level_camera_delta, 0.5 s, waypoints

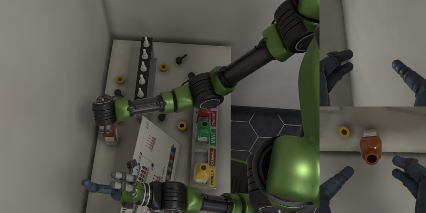R -233 1330 547, -14 99 -4, 5 -3 -100, 63, tips 0 -40 145, 12 40 147, -12 39 147. L -149 857 197, -47 -88 1, -88 47 2, 63, tips 0 41 146, 12 -40 147, -12 -40 146. Base. Camera 1548, -1 91 41, 100 1 0

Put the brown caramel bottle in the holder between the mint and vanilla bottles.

R500588500499500500505t500497501i500502500m500503500 L500500500500500500500t500500500i500500500m500500500 B500500500
